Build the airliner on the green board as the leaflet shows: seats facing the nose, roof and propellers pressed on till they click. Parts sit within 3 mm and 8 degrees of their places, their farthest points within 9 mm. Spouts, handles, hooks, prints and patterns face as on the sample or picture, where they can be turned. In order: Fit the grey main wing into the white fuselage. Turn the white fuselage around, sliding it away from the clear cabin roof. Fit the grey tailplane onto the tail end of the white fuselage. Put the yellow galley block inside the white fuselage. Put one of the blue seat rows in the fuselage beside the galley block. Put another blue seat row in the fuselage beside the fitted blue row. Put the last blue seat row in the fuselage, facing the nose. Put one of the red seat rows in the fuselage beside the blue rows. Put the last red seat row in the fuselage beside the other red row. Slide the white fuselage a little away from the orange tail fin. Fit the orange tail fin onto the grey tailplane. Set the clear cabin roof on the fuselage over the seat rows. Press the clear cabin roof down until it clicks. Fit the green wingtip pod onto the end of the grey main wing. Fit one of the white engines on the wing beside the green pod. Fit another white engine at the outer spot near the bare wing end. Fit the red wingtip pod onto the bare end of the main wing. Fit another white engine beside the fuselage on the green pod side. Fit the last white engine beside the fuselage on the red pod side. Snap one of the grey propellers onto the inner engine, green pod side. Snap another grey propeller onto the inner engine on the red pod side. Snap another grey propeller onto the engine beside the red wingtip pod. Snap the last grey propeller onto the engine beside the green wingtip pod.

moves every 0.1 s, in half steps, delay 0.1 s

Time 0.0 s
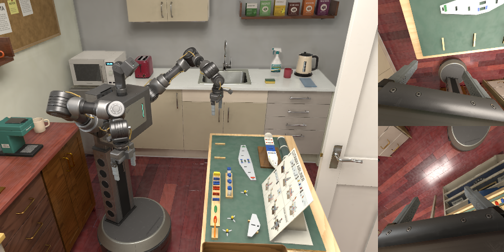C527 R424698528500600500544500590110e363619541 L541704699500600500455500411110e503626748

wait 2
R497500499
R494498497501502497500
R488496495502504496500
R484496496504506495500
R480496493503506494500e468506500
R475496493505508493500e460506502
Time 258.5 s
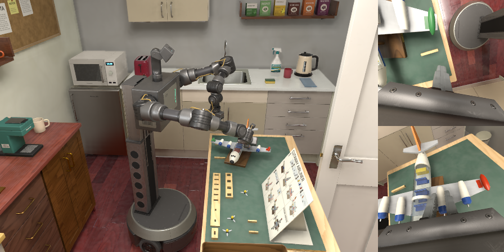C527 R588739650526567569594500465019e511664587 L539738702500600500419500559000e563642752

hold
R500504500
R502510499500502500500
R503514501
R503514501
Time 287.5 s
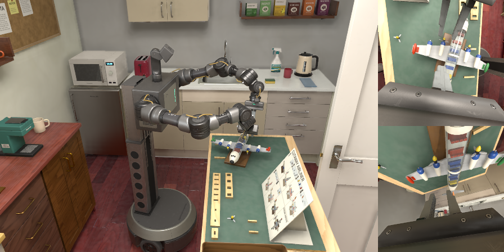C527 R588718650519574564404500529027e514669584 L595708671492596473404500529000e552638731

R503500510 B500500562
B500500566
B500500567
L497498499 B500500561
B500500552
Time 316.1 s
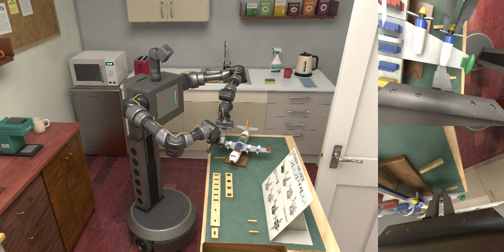C527 R543745658525574562407500537011e478692576 L551745678494599485408500538000e579655740

R499500498 L500500500
hold
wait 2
R499500503 L499500503
R500500504 L500500504
hold
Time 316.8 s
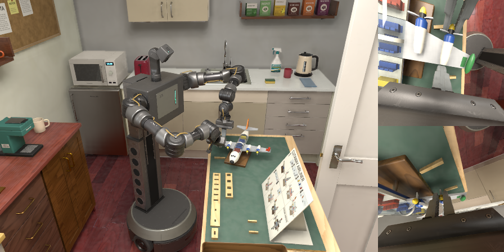C527 R543745658525574562407500537011e478692576 L551745678494599485408500538000e579655740

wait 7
R498500501
hold
hold
R498500501500498500516 L500482500
R497498499 L500460500500500500540
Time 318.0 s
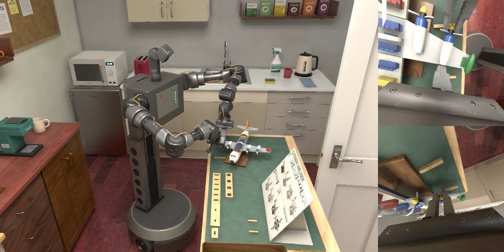C527 R543746658525574562407500537011e478692576 L551745679494599485408500538000e579654741

R494486490 L500430500500500500540e490444510
R490468478 L498408501500500500540e483426514
R486442464 L499394498500500500540
R482422457500502500540 L497396499500500500540
R487402466500500500540e484432472 L498418501500500500532
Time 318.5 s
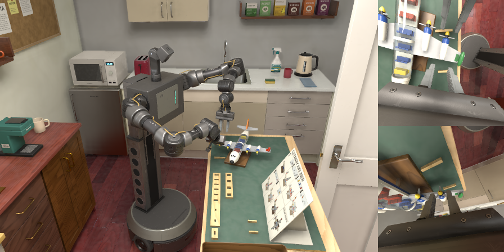C527 R541738653525574562407500537034e474686571 L551725679494599485408501538045e575638745

R491400480500500500529e492430482 L501442502
R498416492e499440491 L501470502
R499442498
R500470500
R500488500
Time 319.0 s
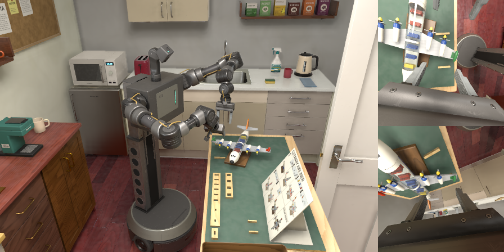C527 R539718649525574562407501537070e473673568 L551715679494599485408501538070e574634747

hold
hold
L500500500
hold
hold
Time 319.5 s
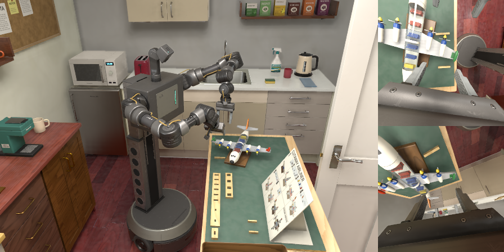C527 R539717649525574562407501537070e473673568 L551715679494599485408501538070e574634746

hold
hold
hold
hold
hold
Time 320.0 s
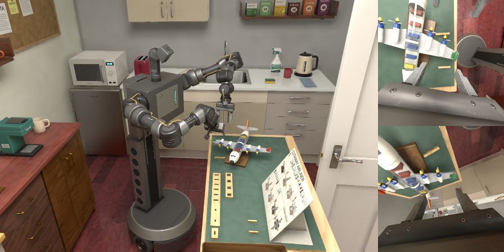C527 R539717649525574562407501537070e473673568 L551715679494599485408501538070e574634746

done
